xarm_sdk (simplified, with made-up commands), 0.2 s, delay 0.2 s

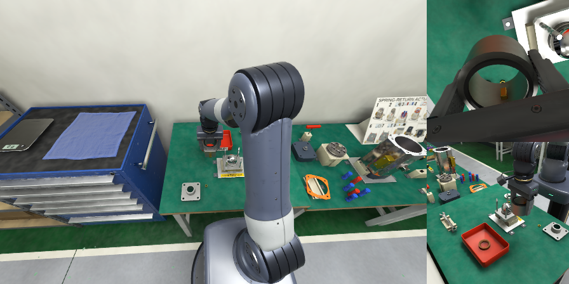R 483 142 165, 1 1 -100, 0 -100 -1, 72. Base. Head -3 50. Camera 18 150 753, 64 -3 -77, -5 -100 0
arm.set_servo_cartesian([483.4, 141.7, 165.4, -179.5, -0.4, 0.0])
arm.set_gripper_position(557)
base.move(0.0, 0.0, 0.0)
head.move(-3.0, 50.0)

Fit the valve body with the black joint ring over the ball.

arm.set_servo_cartesian([462.6, 56.3, 173.2, -180.0, -0.3, 0.0])
arm.set_gripper_position(477)
base.move(-0.2, 0.1, 0.0)
head.move(-2.9, 49.9)
